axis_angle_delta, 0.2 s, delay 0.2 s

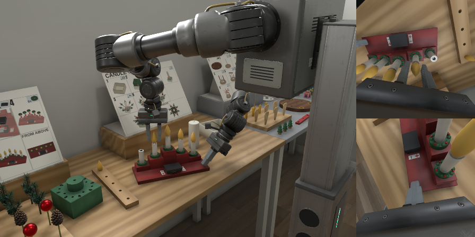R 326 55 812, 29 55 -78, 88 -48 0, 0. L 480 190 924, 0 0 -100, 75 66 0, 30. Base. Camera -339 942 1432, 63 -69 -36, -74 -67 -2

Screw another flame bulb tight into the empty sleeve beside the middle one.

right position: 0.0 -0.1 -0.4; rotation: -0.92 0.37 0.08 0.4; gripper: 0.0
left position: 0.0 0.0 0.0; rotation: 0.00 0.00 1.00 20.1; gripper: 0.0
